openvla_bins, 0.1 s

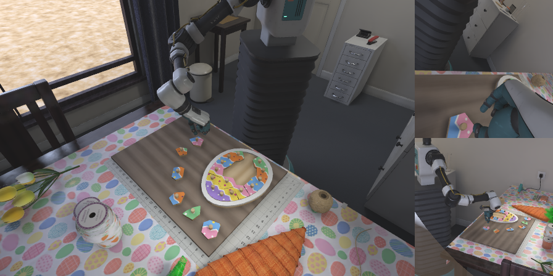R -29 -24 979, 0 74 67, 100 -1 2, 11, tips 15 29 124, 15 65 126, 7 43 74, -10 40 66, -22 39 60. Base. Camera 723, 0 -74 -67

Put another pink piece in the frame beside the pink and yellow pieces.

125 130 132 129 126 126 30 128 128 128 128 128 128 128 128 128 128 128 128 128 128 128 128 128 128
